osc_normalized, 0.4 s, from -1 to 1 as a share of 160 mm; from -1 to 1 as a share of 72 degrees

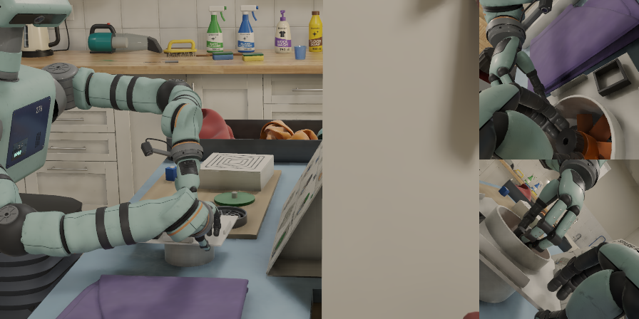R 594 -223 873, 4 49 -87, 7 87 50, 22, tips 13 22 105, 18 56 105, 3 57 105. L 532 -145 885, 0 1 -100, -43 90 1, 26, tips 13 -20 104, 17 -58 104, 3 -59 105. Base. Camera 954 -1605 1400, -20 95 -25, 98 20 -2

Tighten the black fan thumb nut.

[0.000, 0.000, 0.000, 0.000, 0.000, 0.000, 0.46, 0.000, 0.000, 0.000, 0.000, 0.000, 0.000, 0.000, 0.000, 0.000, 0.004, 0.001, 0.006, -0.002, -0.001, 0.673, 0.31, 0.001, -0.001, 0.007, 0.000, -0.009, 0.003, 0.000, 0.000, 0.000, 0.000, 0.000, 0.000]
